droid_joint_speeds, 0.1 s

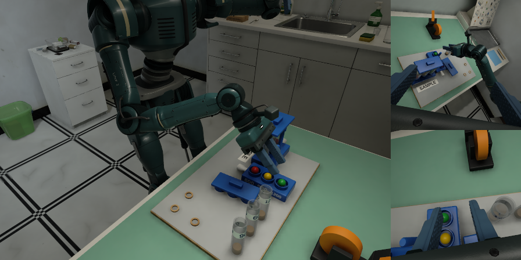R joints 36 15 -29 91 -163 74 19, 625 -139 140, 67 13 -73, 19 -98 0, 40. L joints 63 69 -20 135 -79 70 41, 371 164 459, 54 -67 -51, -57 -74 36, 110. Torso joints 440. Base. Camera 840 -650 597, -58 59 -56, 71 70 -1

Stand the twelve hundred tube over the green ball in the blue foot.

[0.71, 0.46, -1.18, -0.05, -0.05, 0.32, 1.79, 0.64, 0.03, 0.00, 0.01, -0.03, 0.03, 0.02, -0.01, 0.00, -0.012, 0.000, 0.000, 0.00]
